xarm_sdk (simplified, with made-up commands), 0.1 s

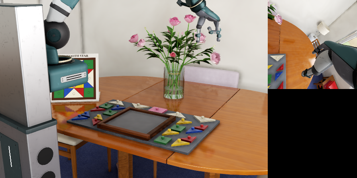R 588 -332 1144, 0 0 -100, 83 -56 0, 52, tips 15 1 124, 15 92 125, 6 44 74. Base. Camera -628 -1034 1338, 70 65 -29, 68 -73 -1
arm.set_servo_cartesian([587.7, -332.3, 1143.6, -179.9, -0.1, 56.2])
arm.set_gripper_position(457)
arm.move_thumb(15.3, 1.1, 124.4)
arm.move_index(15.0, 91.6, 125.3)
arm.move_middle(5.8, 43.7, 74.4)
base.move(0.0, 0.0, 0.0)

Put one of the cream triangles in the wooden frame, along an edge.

arm.set_servo_cartesian([598.9, -308.8, 1085.1, -179.9, -0.1, 58.8])
arm.set_gripper_position(305)
arm.move_thumb(15.3, 14.1, 124.4)
arm.move_index(15.0, 79.0, 125.2)
arm.move_middle(6.6, 43.4, 74.8)
base.move(0.3, 0.0, 0.0)
